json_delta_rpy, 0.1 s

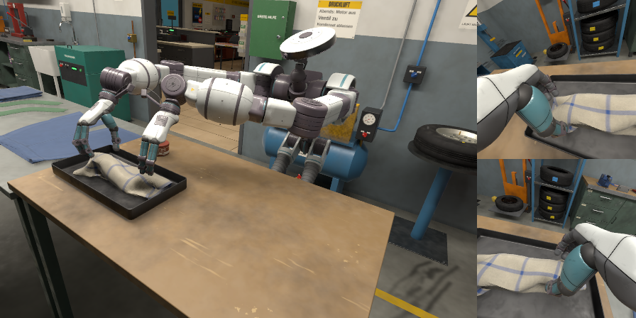R 964 -372 95, 6 31 -95, 98 -20 -1, 67, tips 21 15 153, 30 101 154, 6 102 154. L 932 -178 92, 12 -15 -98, -85 -53 -2, 67, tips 21 -14 153, 30 -101 154, 6 -102 154. Base. Camera 1481 464 515, -78 -45 -43, -53 85 7

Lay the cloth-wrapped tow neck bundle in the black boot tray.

{"right": {"position": {"x": -5.7, "y": -2.1, "z": 13.4}}, "left": {"position": {"x": -6.1, "y": 1.2, "z": 13.1}}}
